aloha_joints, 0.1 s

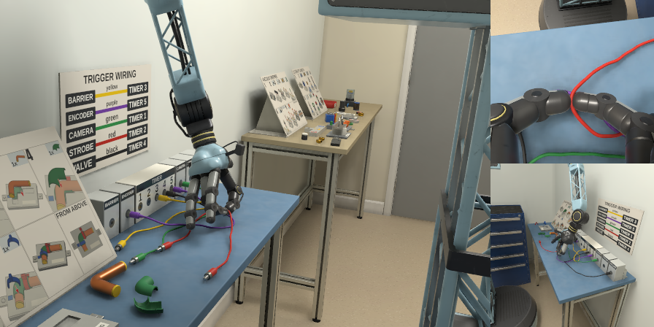R joints 7 86 -28 94 -131 -44 38, 441 -251 899, -44 19 -88, 24 97 9, 0, tips 0 -14 158, 30 111 168, 0 10 160, -30 110 168. Torso joints 913. Camera 48 921 1350, 28 -93 -25, -95 -30 6
[0.120, 1.506, -0.497, 1.648, -2.294, -0.770, 0.664, 0.00, 0.000, -0.014, 0.158, 0.030, 0.111, 0.168, 0.000, 0.010, 0.160, -0.030, 0.110, 0.168, 0.913]

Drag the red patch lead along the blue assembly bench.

[0.133, 1.526, -0.499, 1.622, -2.291, -0.769, 0.659, 0.00, 0.000, -0.012, 0.157, 0.030, 0.111, 0.168, 0.000, 0.005, 0.158, -0.030, 0.110, 0.168, 0.913]
